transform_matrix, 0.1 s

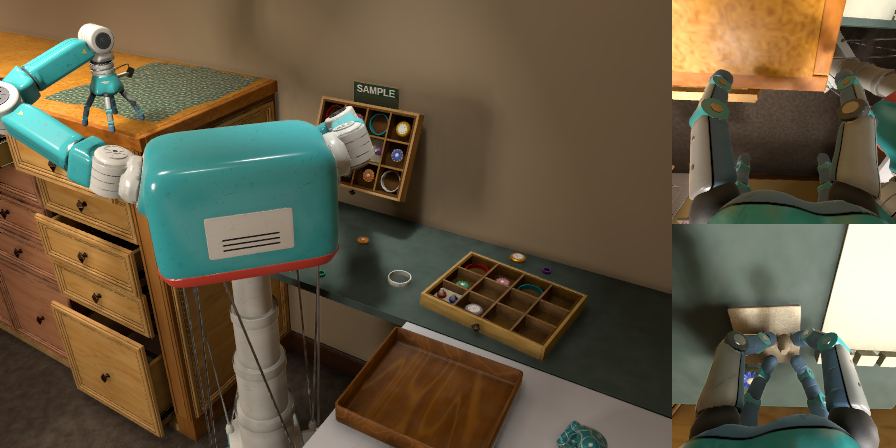R 482 -140 24, 0 0 -100, -1 100 0, 27, tips 0 -21 123, 21 0 123, 0 20 123, -20 0 123. L 386 290 461, 0 0 -100, 0 -100 0, 126, tips 0 73 123, 73 0 123, 0 -73 123, -73 0 123. Base. Camera -1274 100 1021, 84 -21 -50, -26 -97 -2
right matrix: -1.000 -0.006 -0.003 0.482 -0.006 1.000 0.000 -0.140 0.003 0.000 -1.000 0.024; gripper: 0.027; thumb: 0.000 -0.021 0.123; index: 0.021 0.000 0.123; middle: 0.000 0.020 0.123; ring: -0.020 0.000 0.123
left matrix: 1.000 0.001 -0.002 0.386 0.001 -1.000 -0.001 0.290 -0.002 0.001 -1.000 0.461; gripper: 0.126; thumb: 0.000 0.073 0.123; index: 0.073 0.000 0.123; middle: 0.000 -0.073 0.123; ring: -0.073 0.000 0.123
base: 0.000 0.000 0.000

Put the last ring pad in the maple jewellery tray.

right matrix: -1.000 -0.006 -0.003 0.482 -0.006 1.000 0.001 -0.140 0.003 0.001 -1.000 0.027; gripper: 0.028; ring: -0.021 0.000 0.123
left matrix: 1.000 0.001 -0.001 0.386 0.001 -1.000 -0.001 0.290 -0.001 0.001 -1.000 0.461
